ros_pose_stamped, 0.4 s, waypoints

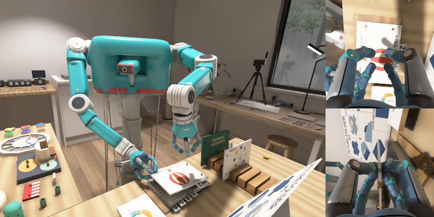R 532 63 58, 88 47 -4, -33 55 -77, 5, tips 0 -9 119, 9 0 119, 0 9 119, -10 0 120. L 542 182 154, -14 23 -96, 25 95 19, 26, tips 0 20 123, 19 0 123, 0 -19 123, -20 0 123. Base. Camera 1086 -28 477, -94 20 -29, 19 98 5
right_pose: {position: {x: 0.5322, y: 0.0626, z: 0.0582}, orientation: {x: -0.456, y: 0.557, z: -0.132, w: 0.682}}
right_gripper: {position: 0.0051}
right_thumb: {thumb_x: 0.0000, thumb_y: -0.0092, thumb_z: 0.1193}
right_index: {index_x: 0.0088, index_y: 0.0000, index_z: 0.1194}
right_middle: {middle_x: 0.0000, middle_y: 0.0093, middle_z: 0.1190}
right_ring: {ring_x: -0.0102, ring_y: 0.0000, ring_z: 0.1197}
left_pose: {position: {x: 0.5422, y: 0.1821, z: 0.1544}, orientation: {x: -0.120, y: -0.984, z: -0.105, w: 0.082}}
left_gripper: {position: 0.0257}
left_thumb: {thumb_x: 0.0000, thumb_y: 0.0197, thumb_z: 0.1229}
left_index: {index_x: 0.0193, index_y: 0.0000, index_z: 0.1230}
left_middle: {middle_x: 0.0000, middle_y: -0.0194, middle_z: 0.1231}
left_ring: {ring_x: -0.0196, ring_y: 0.0000, ring_z: 0.1230}
base: {forward: 0.0000, left: 0.0000, turn_left: 0.000}

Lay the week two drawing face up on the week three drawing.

right_pose: {position: {x: 0.5330, y: 0.0616, z: 0.0522}, orientation: {x: -0.454, y: 0.574, z: -0.116, w: 0.671}}
right_gripper: {position: 0.0000}
right_thumb: {thumb_x: 0.0000, thumb_y: -0.0077, thumb_z: 0.1183}
right_index: {index_x: 0.0063, index_y: 0.0000, index_z: 0.1179}
right_middle: {middle_x: 0.0000, middle_y: 0.0068, middle_z: 0.1175}
right_ring: {ring_x: -0.0072, ring_y: 0.0000, ring_z: 0.1182}
left_pose: {position: {x: 0.5293, y: 0.2188, z: 0.1684}, orientation: {x: -0.129, y: -0.988, z: -0.014, w: 0.084}}
left_gripper: {position: 0.0293}
left_thumb: {thumb_x: 0.0000, thumb_y: 0.0217, thumb_z: 0.1229}
left_index: {index_x: 0.0213, index_y: 0.0000, index_z: 0.1230}
left_middle: {middle_x: 0.0000, middle_y: -0.0214, middle_z: 0.1231}
left_ring: {ring_x: -0.0216, ring_y: 0.0000, ring_z: 0.1230}
